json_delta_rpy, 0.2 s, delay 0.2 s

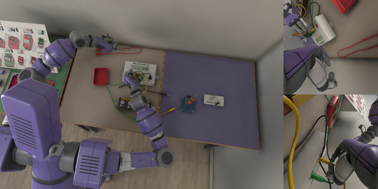R 590 -276 84, 90 -27 -33, 29 96 1, 0, tips 17 37 105, 18 58 108, 6 43 69, -10 41 61. L 745 -124 147, 86 -37 -35, 50 71 49, 10, tips 18 -29 107, 18 -65 108, 7 -43 74, -10 -40 66. Base. Camera 121 -371 1068, 33 4 -94, 14 -99 1

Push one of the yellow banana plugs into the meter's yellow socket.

{"right": {"position": {"x": 0.4, "y": -0.1, "z": -3.2}, "rotation": {"roll": 0.2, "pitch": 0.6, "yaw": 0.0}, "grip": 0.11, "thumb": {"thumb_x": 0.1, "thumb_y": 1.2, "thumb_z": -0.7}, "middle": {"middle_x": 0.0, "middle_y": -1.0, "middle_z": 2.7}}}
